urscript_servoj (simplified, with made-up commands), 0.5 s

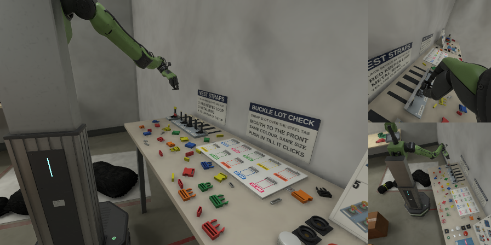R joints 21 44 63 -112 138, 364 -623 263, 3 -31 -95, -93 -36 8, 10, tips 16 29 124, 15 64 125, 6 45 63, -10 43 55. Torso joints 930. Base. Camera -929 -413 439, 93 -20 -32, -20 -98 1
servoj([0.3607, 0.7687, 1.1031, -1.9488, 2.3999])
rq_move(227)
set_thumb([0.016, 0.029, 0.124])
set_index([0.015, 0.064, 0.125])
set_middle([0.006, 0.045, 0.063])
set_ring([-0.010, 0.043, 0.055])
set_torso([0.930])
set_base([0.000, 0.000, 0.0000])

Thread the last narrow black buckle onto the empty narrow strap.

servoj([0.3582, 0.7676, 1.1121, -1.9543, 2.4027])
rq_move(255)
set_thumb([0.018, 0.052, 0.117])
set_index([0.019, 0.041, 0.117])
set_base([0.039, -0.001, -0.0601])
